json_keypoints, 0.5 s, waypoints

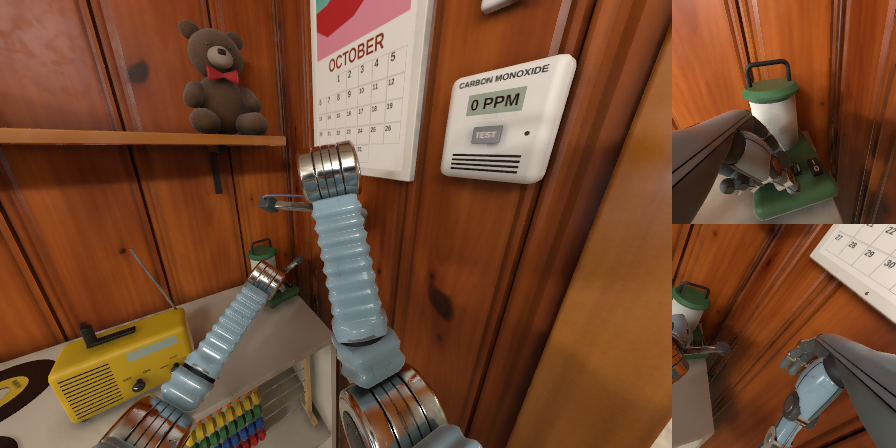R 570 83 278, 0 0 -100, 100 0 0, 108, tips 16 23 126, 25 155 127, 7 155 127, -11 156 122, -28 156 103. L 733 304 59, 42 -32 -85, -60 -80 0, 2, tips 17 -70 129, 17 -107 127, 6 -70 79, -9 -63 71, -21 -60 62. Camera 137 14 491, 93 15 -32, 16 -99 0
{"right": {"points": [569.6, 82.8, 398.3, 505.8, 82.7, 278.2, 633.8, 82.8, 278.3], "thumb": [16.1, 22.8, 126.3], "index": [24.9, 155.3, 127.3], "middle": [6.5, 155.1, 127.3], "ring": [-11.4, 155.8, 122.5], "little": [-28.0, 155.9, 103.0]}, "left": {"points": [682.6, 342.4, 160.5, 726.5, 294.7, 58.8, 740.0, 312.6, 58.8], "thumb": [17.2, -69.5, 128.8], "index": [16.7, -106.6, 127.0], "middle": [6.4, -70.3, 78.6], "ring": [-9.4, -63.2, 71.4], "little": [-20.6, -60.5, 62.4]}}

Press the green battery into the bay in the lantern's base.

{"right": {"points": [571.5, 84.1, 397.7, 507.5, 83.9, 277.6, 635.5, 84.0, 277.7]}, "left": {"points": [677.9, 350.0, 192.8, 719.9, 301.5, 90.7, 733.9, 320.1, 90.3], "thumb": [16.4, -70.3, 128.7], "index": [15.9, -109.1, 127.8], "middle": [6.7, -69.7, 80.0], "ring": [-10.0, -63.2, 71.8], "little": [-20.0, -60.6, 62.1]}}
